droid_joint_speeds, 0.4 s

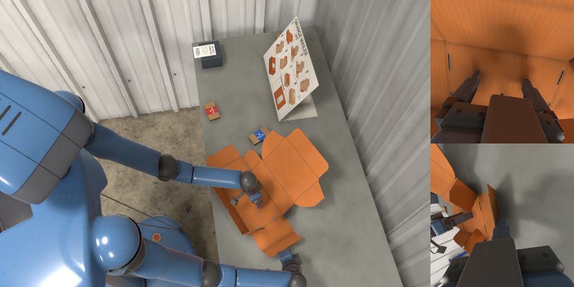R joints 31 25 55 42 -88 -32, 561 -337 825, 27 62 -74, 3 -77 -64, 0. L joints -32 36 43 -5 -71 33, 576 -71 797, 16 0 -99, 0 -100 0, 93. Torso joints 726. Base. Camera 238 -561 2404, 17 44 -88, 88 -47 -6

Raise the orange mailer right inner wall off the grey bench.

[-0.09, -0.17, 0.50, 0.18, -0.26, 0.34, 1.00, -0.01, -0.02, 0.04, 0.00, -0.02, 0.00, 0.00, 0.000, 0.000, 0.000, 0.004]
